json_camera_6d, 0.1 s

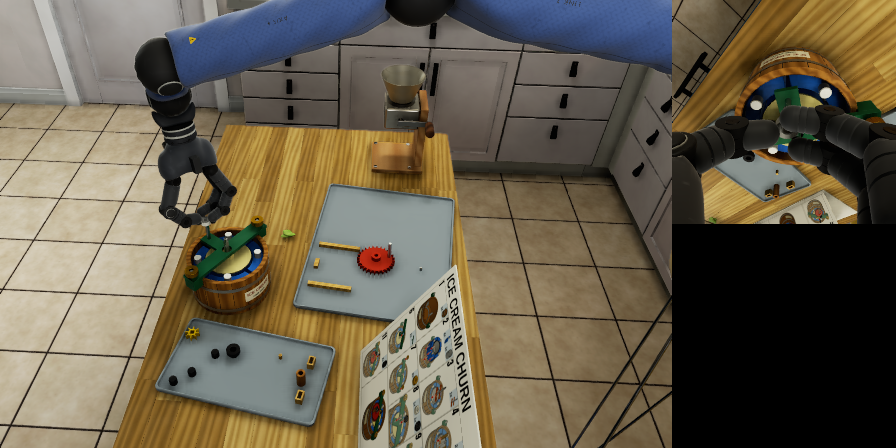R -266 -8 1174, 12 85 52, 80 -39 46, 3, tips 0 -15 159, 15 6 158, -15 14 162. Base. Camera 947, 1 -74 -67
{"arm": {"position": [-0.266, -0.008, 1.174], "rotation": [-0.594, -0.359, 0.720, 0.796, -0.393, 0.461], "gripper": 0.003, "thumb": [0.000, -0.015, 0.159], "index": [0.015, 0.006, 0.158], "middle": [-0.015, 0.014, 0.162]}, "base": [0.000, 0.000, 0.000]}

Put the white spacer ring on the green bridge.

{"arm": {"position": [-0.265, -0.004, 1.177], "rotation": [-0.594, -0.357, 0.721, 0.796, -0.389, 0.464], "gripper": 0.000, "thumb": [0.000, -0.011, 0.157], "index": [0.015, 0.007, 0.159], "middle": [-0.015, 0.007, 0.158]}, "base": [0.000, 0.000, 0.000]}
